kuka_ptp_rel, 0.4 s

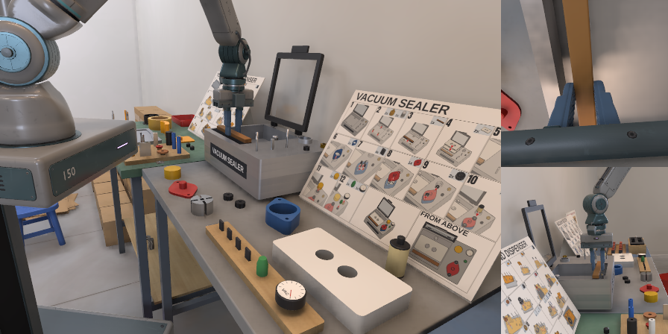R joints -25 41 29 107 -29 40 -54, 399 364 123, 0 0 -100, 81 58 0, 21. Torso joints 499. Camera 560 -583 337, -10 94 -32, 99 12 3

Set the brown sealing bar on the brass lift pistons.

PTP_REL {A1 -0.47, A2 0.92, A3 -0.66, A4 0.16, A5 -0.68, A6 -1.10, A7 0.55}
GRIP(0.0)
